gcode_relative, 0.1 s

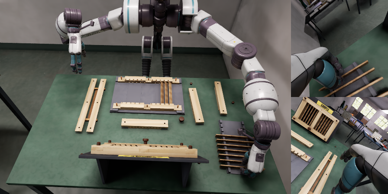R 502 -459 279, 0 0 -100, 100 0 0, 119, tips 21 -14 152, 30 130 154, 6 130 155. L 999 434 45, -21 2 -98, -98 6 21, 9, tips 22 -44 153, 34 -73 155, 9 -72 155. Base. Camera 1410 -53 1055, -64 -2 -76, -3 100 0

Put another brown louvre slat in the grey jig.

T2 G91 G1 X-0.5 Y-0.1 Z-5.4 A0.0 B0.0 C0.0 S8.5
